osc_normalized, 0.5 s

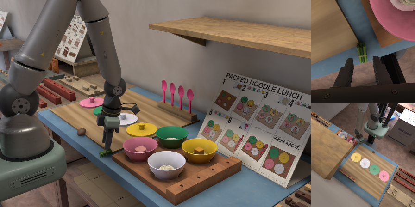R 321 -2 56, -14 14 -98, -35 -93 -8, 34. Base. Camera -238 -1023 650, 57 74 -36, 79 -62 -2

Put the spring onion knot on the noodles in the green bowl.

[-0.009, 0.031, -0.176, -0.011, 0.007, -0.001, 0.37, 0.000, 0.000, 0.000]
